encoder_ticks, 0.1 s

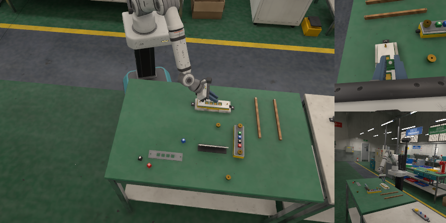R joints -14 53 95 -87 -40 -137, 673 300 91, 26 73 -63, 94 -34 0, 15. Torso joints 541. Base. Camera 1420 -135 1206, -54 12 -83, 20 98 0
1891,2647,3130,1053,1587,492,15,541,0,0,2048

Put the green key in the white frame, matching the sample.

1859,2676,3097,1062,1596,497,12,541,0,0,2048
